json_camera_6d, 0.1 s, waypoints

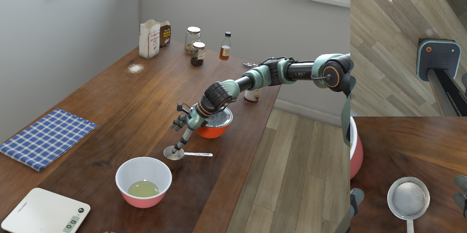R 1 78 1195, -60 63 49, 2 -60 80, 111, tips 0 -65 146, 12 63 147, -12 64 147. L 465 333 541, -7 80 60, -35 -58 73, 126, tips 0 75 145, 12 -74 147, -12 -74 147. Camera 899, 7 -80 -60
{"right": {"position": [0.001, 0.078, 1.195], "rotation": [-0.797, -0.492, -0.351, 0.017, -0.598, 0.801], "gripper": 0.111, "thumb": [0.000, -0.065, 0.146], "index": [0.012, 0.063, 0.147], "middle": [-0.012, 0.064, 0.147]}, "left": {"position": [0.465, 0.333, 0.541], "rotation": [-0.933, 0.156, -0.323, -0.351, -0.582, 0.734], "gripper": 0.126, "thumb": [0.000, 0.075, 0.145], "index": [0.012, -0.074, 0.147], "middle": [-0.012, -0.074, 0.147]}}

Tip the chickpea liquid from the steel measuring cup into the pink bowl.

{"right": {"position": [0.003, 0.066, 1.186], "rotation": [-0.798, -0.494, -0.345, 0.021, -0.594, 0.804], "gripper": 0.112, "thumb": [0.000, -0.065, 0.146], "index": [0.012, 0.064, 0.147], "middle": [-0.012, 0.064, 0.147]}, "left": {"position": [0.465, 0.334, 0.541], "rotation": [-0.933, 0.155, -0.323, -0.351, -0.582, 0.734], "gripper": 0.126, "thumb": [0.000, 0.075, 0.145], "index": [0.012, -0.074, 0.147], "middle": [-0.012, -0.074, 0.147]}}
